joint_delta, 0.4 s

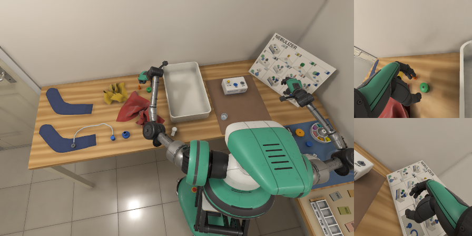R joints 74 72 -60 110 45 -47 37, 621 -309 1015, 44 -7 -89, 89 17 43, 39, tips 15 20 124, 24 73 125, 7 74 125, -10 40 66, -22 39 60. L joints 59 48 -19 72 19 -92 51, 598 548 948, 0 1 -100, -51 -86 -1, 48, tips 15 -15 124, 23 -78 125, 7 -78 125, -10 -40 66, -21 -39 60. Torso joints 220. Base. Camera -201 271 1997, 47 5 -88, 12 -99 1

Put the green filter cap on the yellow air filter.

R500500500500500500500501t500500500i500500500m500500500r500500500l500500500 L467500490493503539524501t500500500i500500500m500500500r500500500l501500500 B500500500
